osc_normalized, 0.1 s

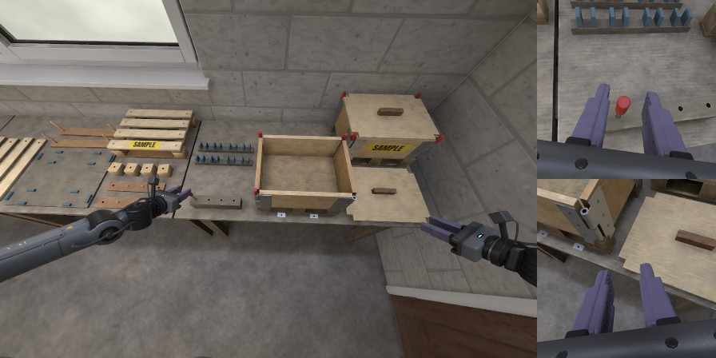R 411 -473 317, 58 41 -71, 57 -82 0, 30. L 487 386 196, 72 -15 -68, -20 -98 0, 36. Base. Head 6 62. Camera 224 7 868, 47 5 -88, 11 -99 0

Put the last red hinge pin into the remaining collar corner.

[0.000, 0.000, 0.000, 0.000, 0.000, 0.000, 0.37, 0.024, -0.001, -0.053, 0.000, 0.000, 0.000, 1.00, 0.000, 0.000, 0.000, 0.000, 0.000]
